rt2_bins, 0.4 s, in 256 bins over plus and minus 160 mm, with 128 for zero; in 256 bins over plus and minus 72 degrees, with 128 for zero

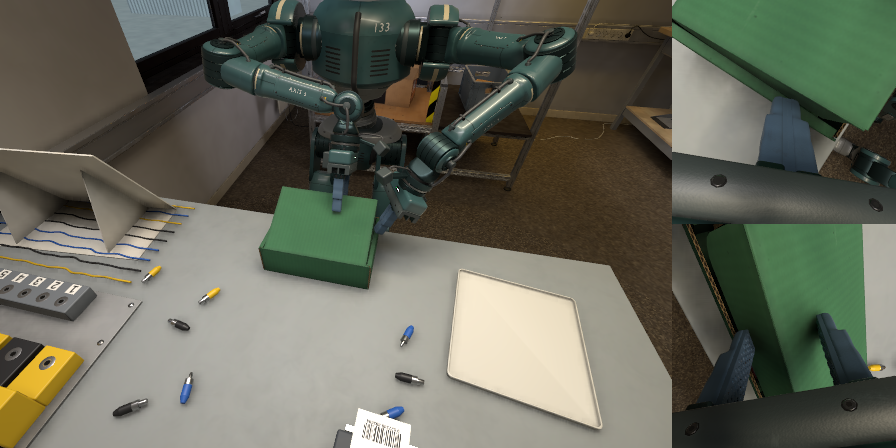R 492 24 127, 45 0 -89, 89 -4 45, 52. L 515 124 88, 16 -42 -89, -94 -33 -1, 0. Base. Camera 1048 123 581, -72 -14 -68, -19 98 0

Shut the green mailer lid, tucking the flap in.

0 111 129 116 129 144 128 84 128 128 128 128 128 128 254 128 128 128
